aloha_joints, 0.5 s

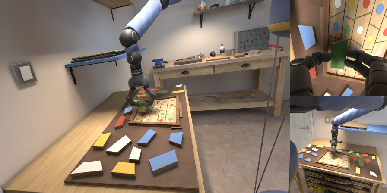R joints 88 51 -118 102 -61 -8 -25, 693 -369 68, 0 0 -100, -97 26 0, 35, tips 0 -30 159, 15 27 160, -15 27 161. Torso joints 902. Base. Camera 718 420 388, -6 -94 -32, -98 11 -16
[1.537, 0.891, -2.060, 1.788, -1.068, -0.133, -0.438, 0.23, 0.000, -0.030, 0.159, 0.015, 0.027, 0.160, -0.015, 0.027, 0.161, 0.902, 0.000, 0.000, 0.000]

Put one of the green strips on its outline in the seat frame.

[1.509, 0.784, -2.019, 1.726, -1.088, -0.125, -0.341, 0.13, 0.000, -0.023, 0.156, 0.015, 0.021, 0.158, -0.015, 0.020, 0.158, 0.903, 0.000, 0.000, 0.000]
